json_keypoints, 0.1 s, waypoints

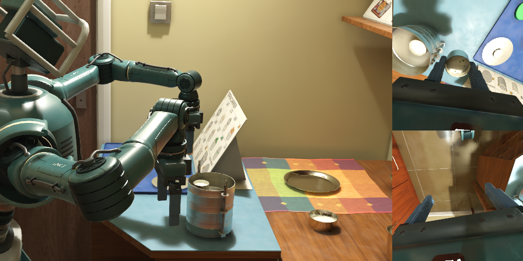R 332 -259 275, 1 1 -100, 0 100 1, 110. L 508 270 218, 0 0 -100, -4 100 0, 47. Base. Camera 90 -1306 797, 26 92 -31, 97 -26 5
{"right": {"points": [331.7, -259.7, 394.7, 332.5, -323.9, 274.3, 332.3, -193.9, 275.1]}, "left": {"points": [507.4, 269.8, 337.7, 506.1, 303.6, 217.8, 509.0, 236.7, 217.6]}, "base": [0.0, 0.0, 0.000]}

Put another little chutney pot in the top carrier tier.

{"right": {"points": [332.4, -259.1, 394.6, 332.4, -324.1, 274.6, 332.4, -194.1, 274.6]}, "left": {"points": [535.1, 225.2, 353.7, 534.0, 254.1, 233.8, 535.3, 197.1, 233.6]}, "base": [-0.1, 0.2, 0.000]}
